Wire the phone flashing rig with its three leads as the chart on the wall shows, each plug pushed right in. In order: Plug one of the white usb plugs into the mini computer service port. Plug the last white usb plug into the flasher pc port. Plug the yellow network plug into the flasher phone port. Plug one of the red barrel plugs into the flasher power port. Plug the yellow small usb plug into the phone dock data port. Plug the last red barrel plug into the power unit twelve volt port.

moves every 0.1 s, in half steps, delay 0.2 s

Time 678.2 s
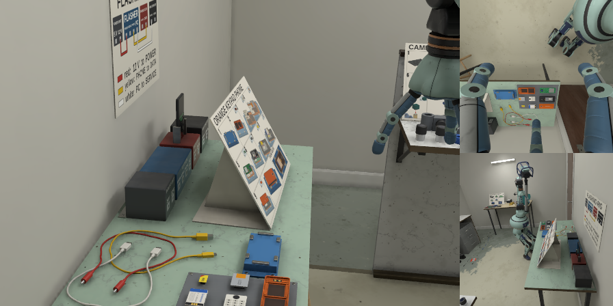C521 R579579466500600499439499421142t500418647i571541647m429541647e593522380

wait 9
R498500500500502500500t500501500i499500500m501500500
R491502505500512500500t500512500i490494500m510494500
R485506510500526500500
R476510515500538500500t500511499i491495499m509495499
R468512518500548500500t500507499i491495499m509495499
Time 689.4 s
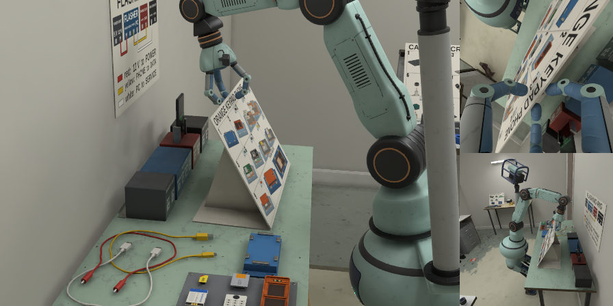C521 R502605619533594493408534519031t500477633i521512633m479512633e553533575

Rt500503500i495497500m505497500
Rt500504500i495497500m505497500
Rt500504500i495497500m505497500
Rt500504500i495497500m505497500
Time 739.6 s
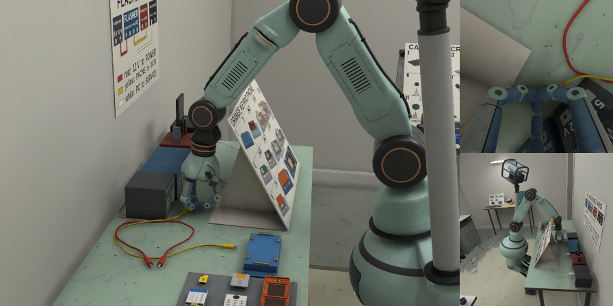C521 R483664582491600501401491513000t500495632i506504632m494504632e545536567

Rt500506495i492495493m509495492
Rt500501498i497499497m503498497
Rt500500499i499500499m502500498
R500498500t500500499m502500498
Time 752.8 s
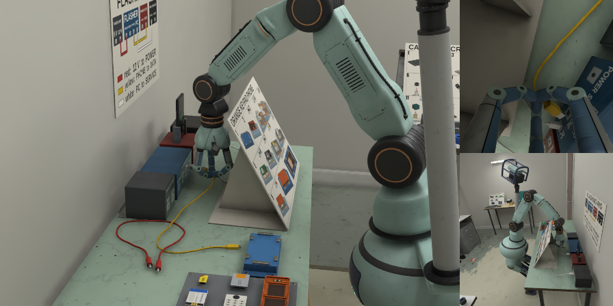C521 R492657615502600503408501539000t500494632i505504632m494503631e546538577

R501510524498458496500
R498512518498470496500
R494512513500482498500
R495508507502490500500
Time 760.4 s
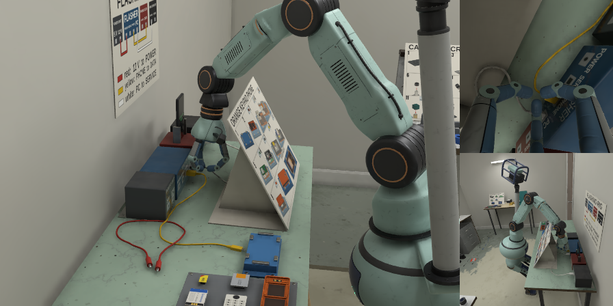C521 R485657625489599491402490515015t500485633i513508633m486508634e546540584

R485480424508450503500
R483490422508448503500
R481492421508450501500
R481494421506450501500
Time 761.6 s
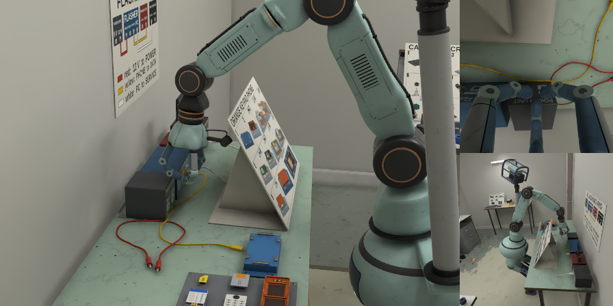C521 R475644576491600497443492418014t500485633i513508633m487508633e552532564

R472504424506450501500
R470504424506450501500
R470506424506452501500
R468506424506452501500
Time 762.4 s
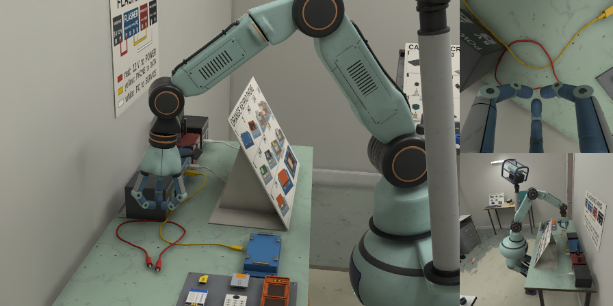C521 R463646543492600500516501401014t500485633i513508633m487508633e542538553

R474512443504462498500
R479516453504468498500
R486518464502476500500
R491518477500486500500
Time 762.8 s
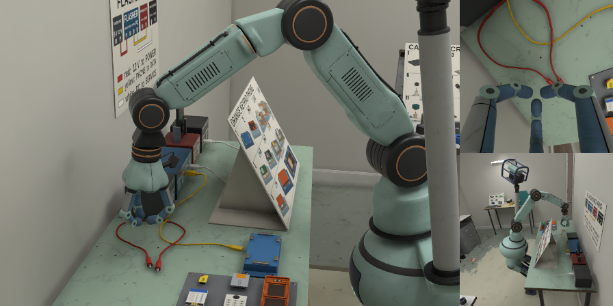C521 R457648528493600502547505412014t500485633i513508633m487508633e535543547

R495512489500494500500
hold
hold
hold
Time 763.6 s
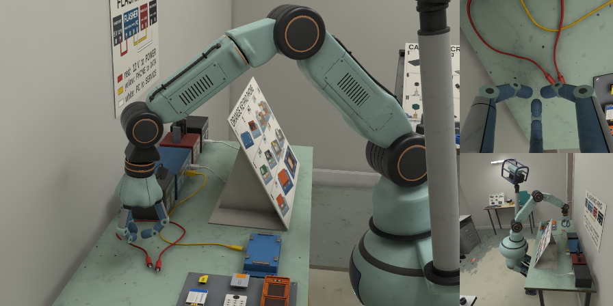C521 R455654524493600502558506419016t500484633i514508633m486508633e532547545

R509548511
R504542504
R502532502
R500520502
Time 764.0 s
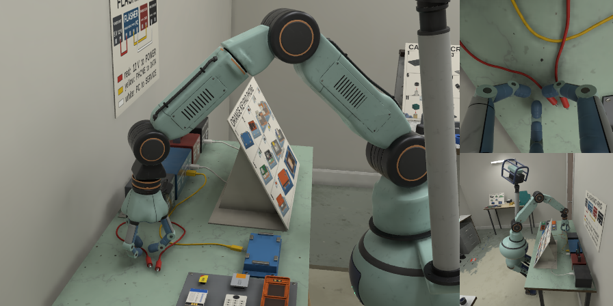C521 R458664527493600503559507420020t500482633i516509633m484509633e530549545

R500510500
hold
hold
Rt500506500i497498501m504497500
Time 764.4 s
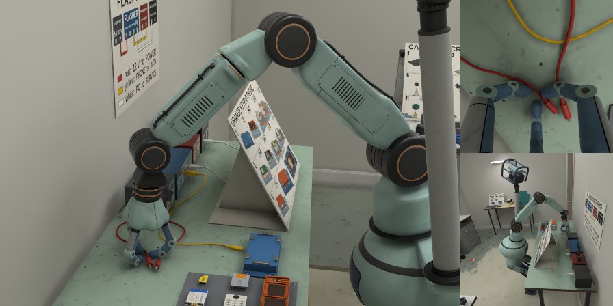C521 R458667527493600503559507420020t500482633i515509632m484509632e528551545

hold
Rm504498500
Rt500505500i497498501m504498500
Rt500505500i497498501m504498500
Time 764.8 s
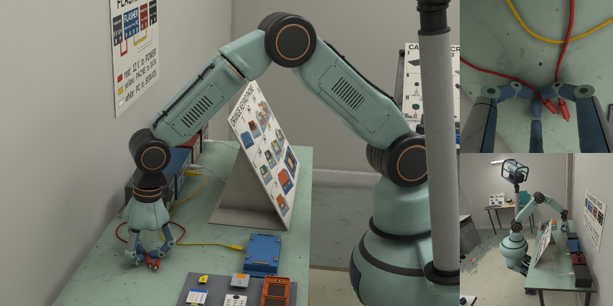C521 R458667527493600503559507420014t500486633i513507632m487507632e528551545

Ri497498501m504498500
Rt500505500i496498501m504498500
Rt500505500m504498500
Rt500506499i501500500m505497499
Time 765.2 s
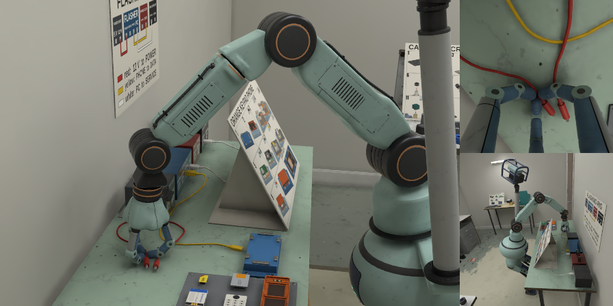C521 R458667527493600503559507420005t500491633i511506632m491505633e528551545

Rt500504499i501500500m505497499
R498506500t500501499m506497499
hold
Rt500500499m505497499
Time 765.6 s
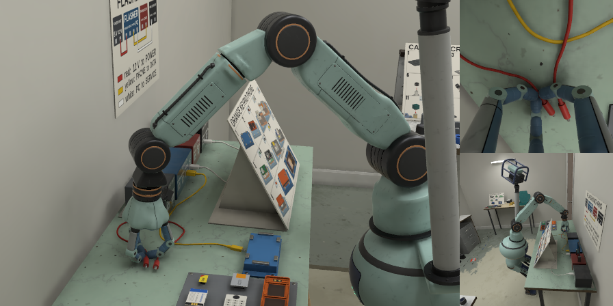C521 R458667527493600503559507420002t500494633i511507632m493503633e528550545

Rm506497499
Rt500504497i496498497m505498496
Rt500511492i488493491m513493489
Rt500517487i481490484m519489481
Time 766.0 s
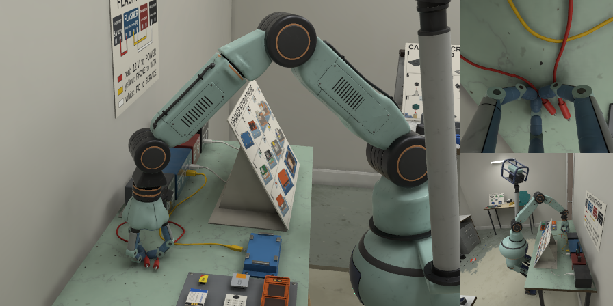C521 R458667527492600503559507419002t500492634i512506633m495502634e528551545

Rt500517486i480489482m521488479
hold
hold
Ri482489484
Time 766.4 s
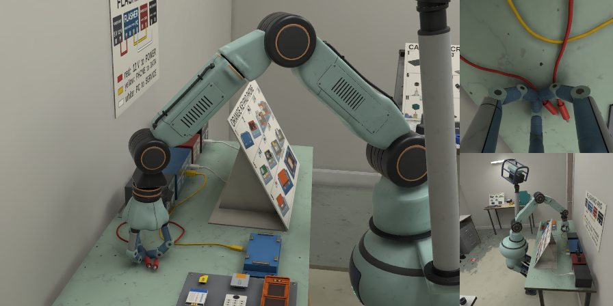C521 R458668527493600503559507420000t500495632i509506631m495503632e528551545

hold
hold
hold
hold
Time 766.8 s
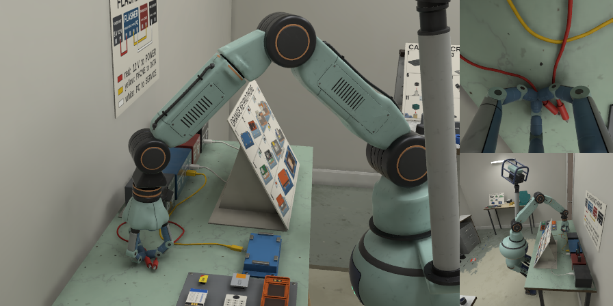C521 R458668527493600503559507420000t500495632i509505631m495503632e528551545

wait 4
R500498500
R500490500
R500480500
R500472500
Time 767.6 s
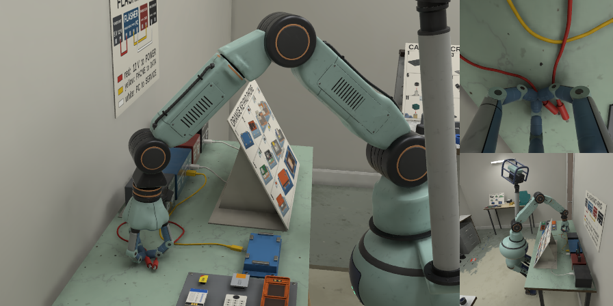C521 R458667527493600503559507420000t500495632i509505631m495503632e528550545

R500466500
R500468500
R500478500
hold
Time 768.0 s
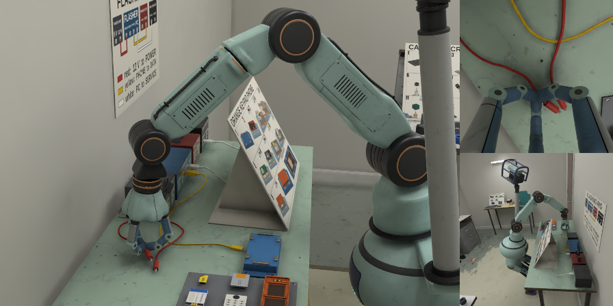C521 R458662527492600503559507420000t500495632i508505630m495502632e530548545

hold
hold
hold
hold
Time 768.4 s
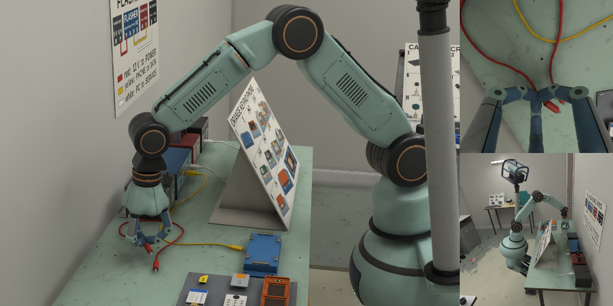C521 R458659527492600503559507420000t500495632i508505630m495502632e532547546

hold
hold
R509490511498510500500
R517478524498522500500
R528476541496536500500
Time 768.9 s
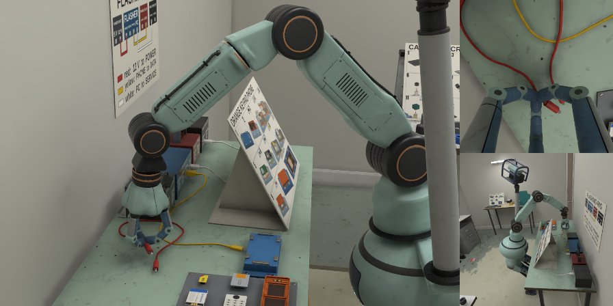C521 R458659527493600503558507419000t500495632i508505630m495502632e532547546

R537484550496548500500
R540488557496554500500
R540490559496554498500t500516487
R541490561496556498500
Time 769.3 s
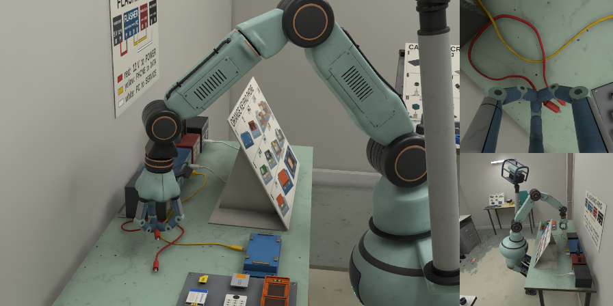C521 R464655537493600502532504405000t500495632i508505630m495502632e537542550

R540490559496554500500
R538492559496554500500
R535494562496556498500
R531496564498556498500
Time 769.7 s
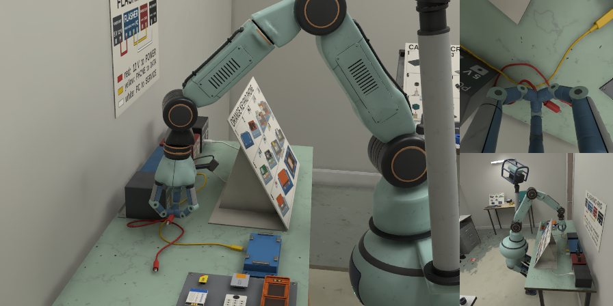C521 R472653548494600501496501400000t500495632i508505630m495503632e544536555

R527498565498556498500
R525502567498556498500
R522504569498556498500
R518506569498554498500
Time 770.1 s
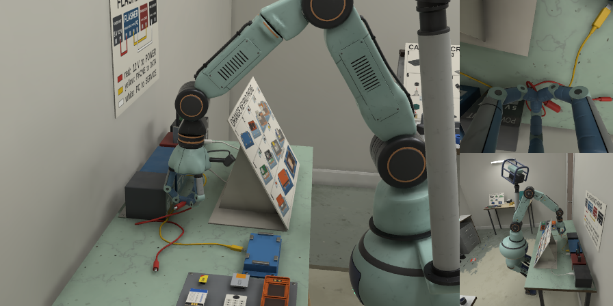C521 R480652564496600501449499414000t500495632i508505630m495503632e549533559

R516510568498556498500
R514512568498556498500
R516512570498556498500
R517512566498554498500
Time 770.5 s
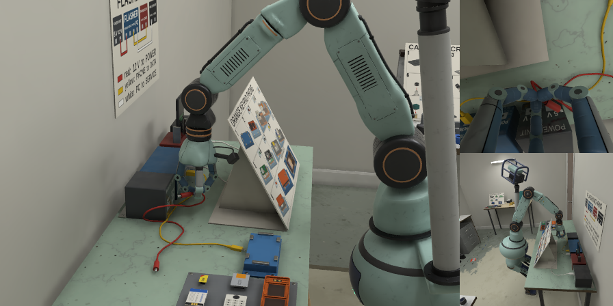C521 R483653577498600500422498438000t500495632i508505630m495503632e550533564

R515512564500552496500
R510514555500546498500
R505516545500538498500
R500518532500526498500
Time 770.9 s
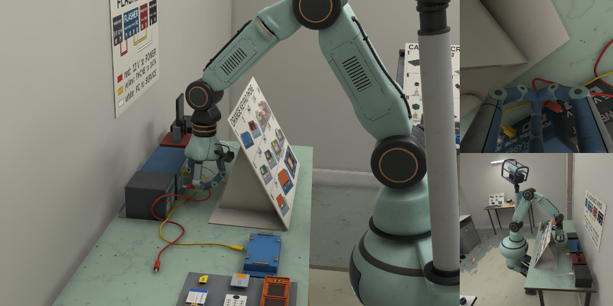C521 R487656592500600499403500475000t500495632i508504630m495503632e548535569

R498518522502516498500
R497510510
hold
hold
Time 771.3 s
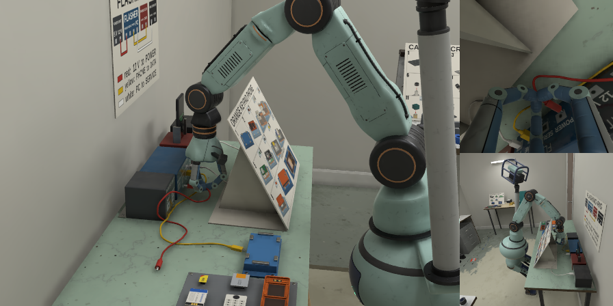C521 R487660600501600500400501497000t500495632i508504630m495503632e545538573

R500500500
hold
hold
hold
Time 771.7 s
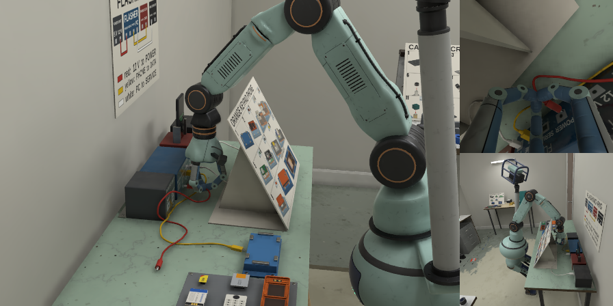C521 R487660600501600500400501497000t500495632i508504630m495503632e544538573

hold
hold
hold
R495504506500504502500
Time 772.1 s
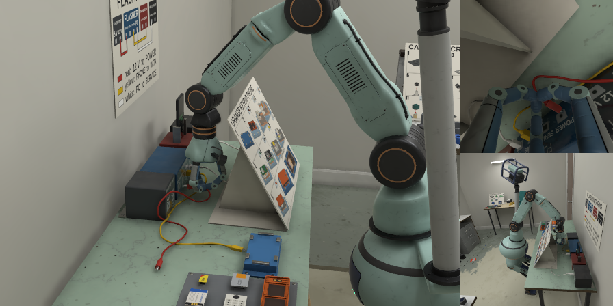C521 R487660600501600500400501497000t500495632i508504630m495503632e544538573

R493508511500506504500
R493510511502506504500
R493510511502506504500
R493506509
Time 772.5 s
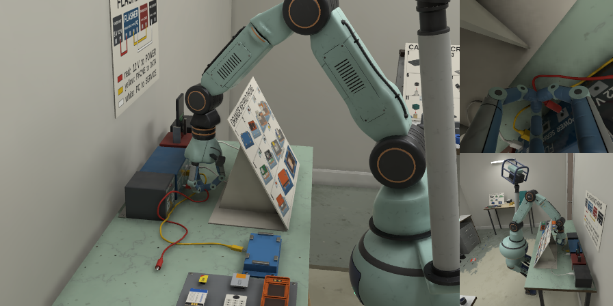C521 R486661602499600500400499500000t500495632i508504630m495503632e544539574

R493504507
R494502503
R492502503
R491502505
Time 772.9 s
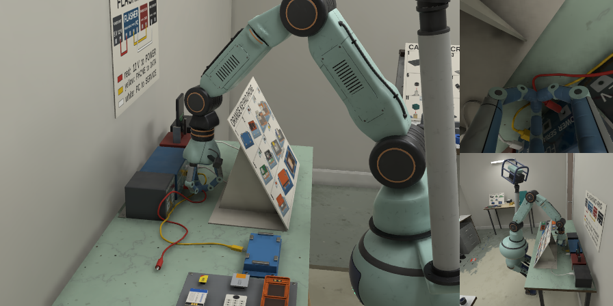C521 R484663603498600500400498502000t500495632i508504630m495503632e543540575

R493502505
R494500501
R492500499
hold
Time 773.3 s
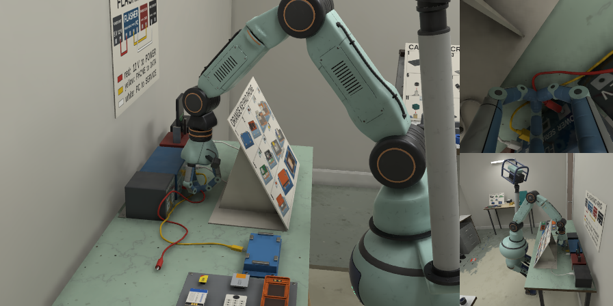C521 R483663604498600500400498502000t500495632i508504630m495503632e541541575

R494498501
hold
hold
hold
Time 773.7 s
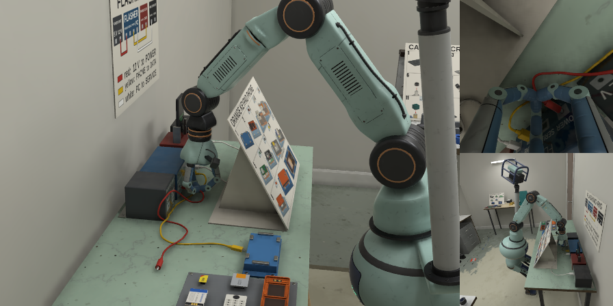C521 R483663604498600500400498502000t500495632i508504630m495503632e541541575

R490498501500504502500
R486498500500508502500
R484498500500510500500
R480496502502514500500
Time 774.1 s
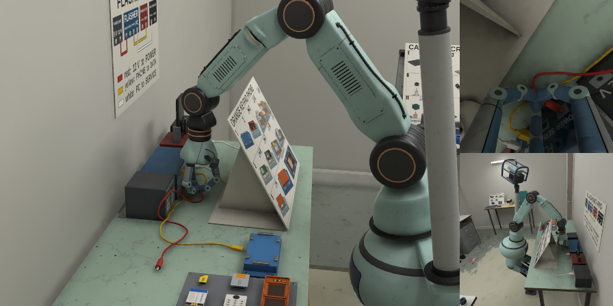C521 R482663604498600500400498504000t500495633i508503630m495502632e541541576

R478498501502516500500t500517486
R476498501500514502500m522490479
R475498503500508502500t500516488i485494487m520492482
R475496503t500515489i486496489m519493485
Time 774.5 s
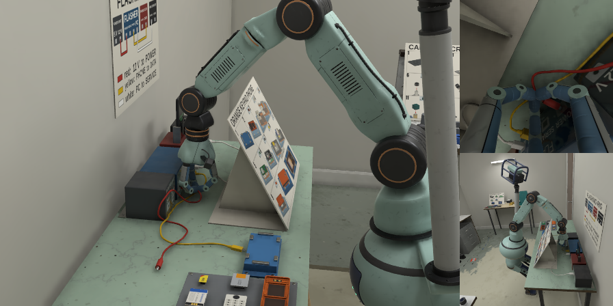C521 R481663604498600501401498513000t500493633i508502630m494500633e540542576

R477496503t500515489i485496488m519494484
Rt500516488i484496487m520495482
Rt500517487m520495481
Rt500518487i483496486m521495481
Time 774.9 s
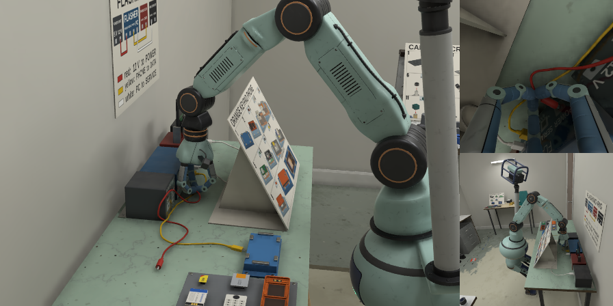C521 R480663604498600500401498516000t500492633i509500631m494497633e539543576

Rt500518486i482495485m521494480
Ri482495484m522494479
Rt500519485m523494478
R486494502i481495483
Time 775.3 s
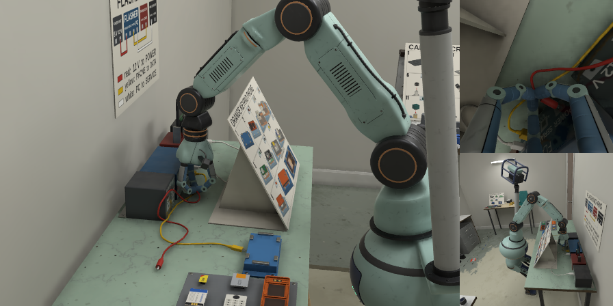C521 R480663604498600500401498516000t500493633i509500631m494497633e539543576

R492492501
R496490502
R498488500
R496492502t500519485m524492477
R490496501
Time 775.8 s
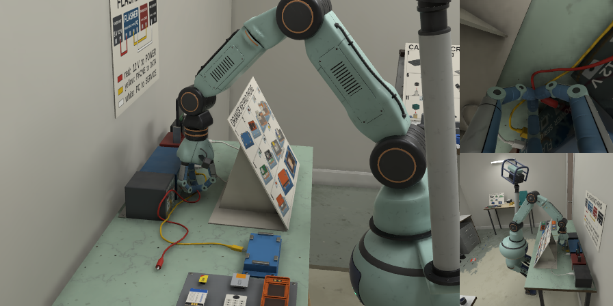C521 R480662604498600501401498516000t500493633i509500631m493498633e540541575

R486498502
R484498502
R481498504
R479498504i481494483
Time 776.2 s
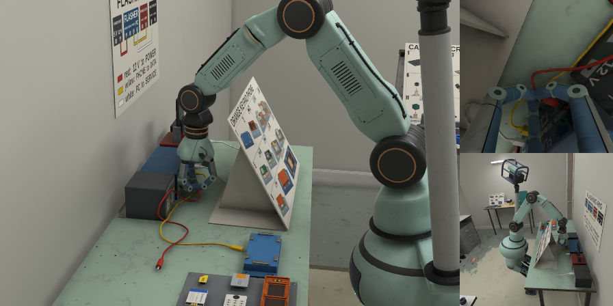C521 R480661604498600501401498516000t500494634i509500631m492499633e541541575

R481500504
R481498504
R481498504
hold
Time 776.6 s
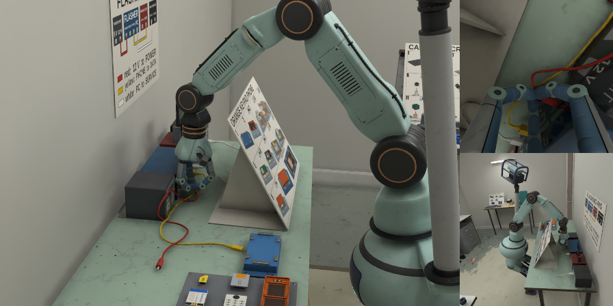C521 R479661604498600500401498516000t500493634i509500631m492498633e540542576

hold
R489500505
R496500504
R502500502
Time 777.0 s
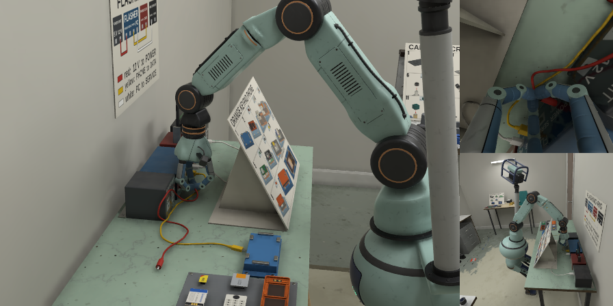C521 R479661604498600500401498516000t500493634i509500631m493498633e540542576

R506500501
R504498500i482493484m524492479
Rt500515488i484494487m521492482
R500500502t500512491i487496491m518494486
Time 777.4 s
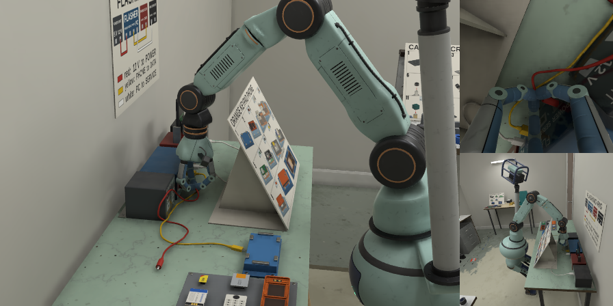C521 R480661604497600501401497516000t500495633i509502631m493499633e541541575

Rt500510493i490497494m515495490
Rt500507495i494499496m512497493
Rt500505496i496501498m510499495
Ri496501498m510498495
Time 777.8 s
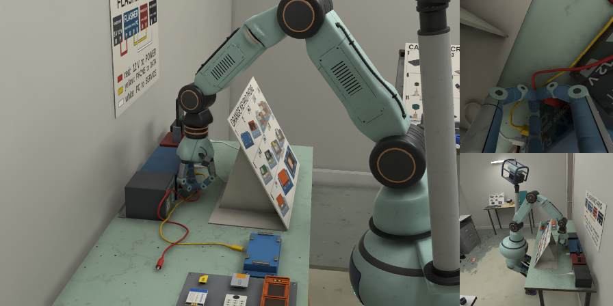C521 R480661604497600501401497516000t500495634i509502631m493500634e541541575

Rt500501497i498502498m506500496
Rt500493499i503504500m498505498
Rt500488498i506506500m493508498
Rt500488499i506507501m493507499
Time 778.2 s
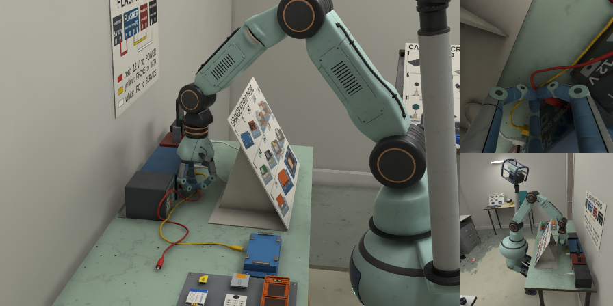C521 R480661604498600501401497516000t500494634i510503632m492501634e541541575

Rt500491499i504506501
Rt500497500i502502501
hold
Rt500501500i500499500
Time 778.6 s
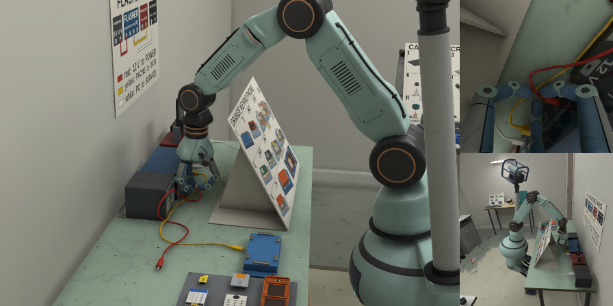C521 R480661604498600501401497516020t500482632i516509632m485508632e541541575

Rt500501500
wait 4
R500496500
R502480498500502500500
R507460495
R514438483500504498500
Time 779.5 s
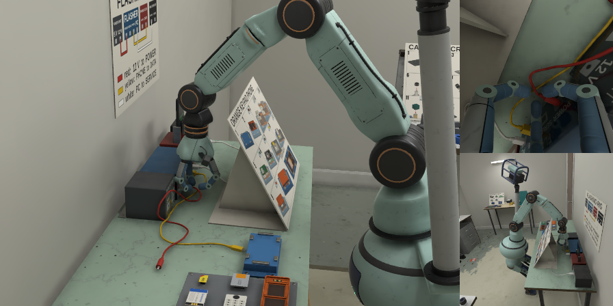C521 R480661604498600501401497516021t500482632i516509633m484509633e541541575

R522426468498508496500
R528432447498516496500
R530448429498526496500
R519466422499538494500
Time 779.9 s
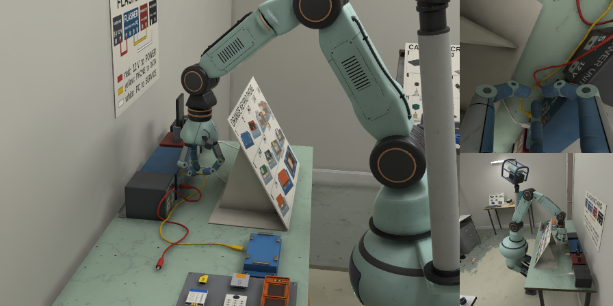C521 R483649600499600501402499520021t500482632i516509633m484509633e549535571

R503480422499548494500
R490494428498556496500
R487502434500560496500
R495510435500558498500
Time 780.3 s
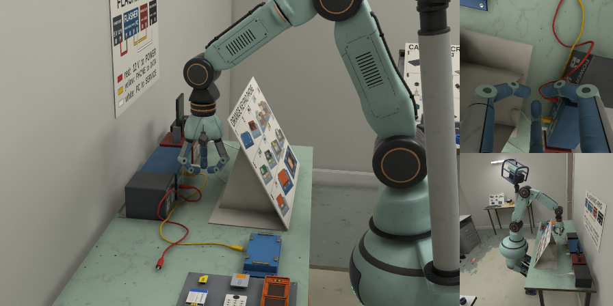C521 R487640582503600501414502551021t500482632i516509633m484509633e556530564

R506516432500558498500
R520518432500558498500
R532518433500556498500
R539518436500554500500
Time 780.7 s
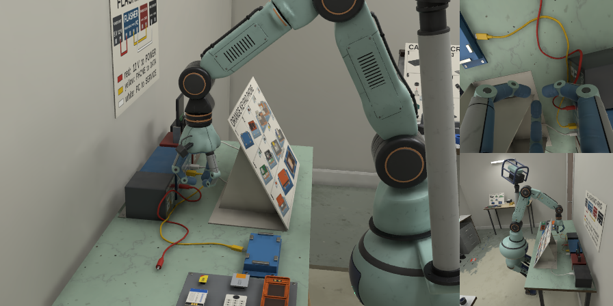C521 R487642568505600500444502583021t500482632i516509633m484509633e555530561

R543516440502554500500
R547514443502554500500
R548514447500548500500
R543516457500540500500
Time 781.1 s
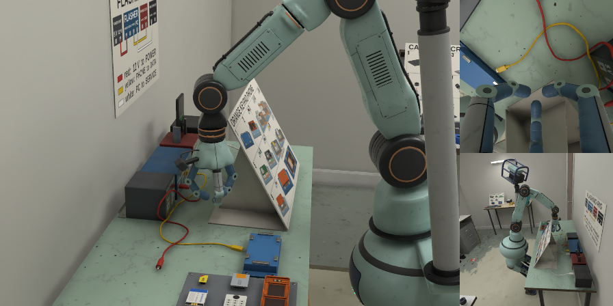C521 R496646554505600500482501598021t500482632i516509633m484509633e559528558

R536518466500534500500
R525520477500524500500
R516522484500516500500
R509516491
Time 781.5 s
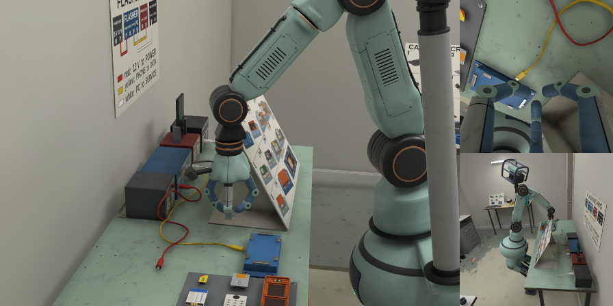C521 R505650546505600500510500599021t500482632i516509633m484509633e564526556

hold
hold
hold
R480512500500498500500
R464526500500494500500
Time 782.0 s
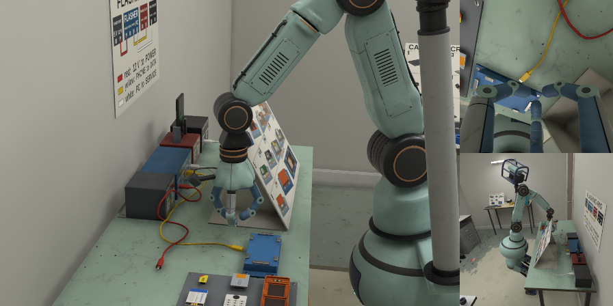C521 R506652544505600500515500599021t500482632i516509633m484509633e563527556

R462538498
R475542493
R497544492500502500500
R513542493500504500500
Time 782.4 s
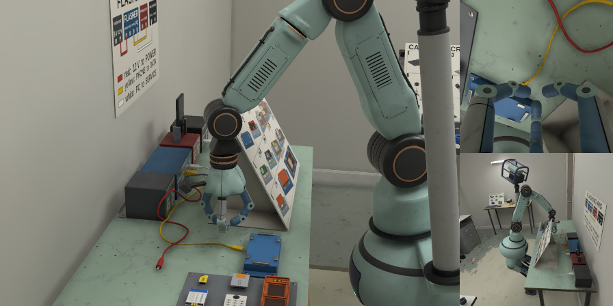C521 R501657544505600500513500599021t500482632i516509633m484509633e555530555

R512536497
R506526499
R502514500
R502506500
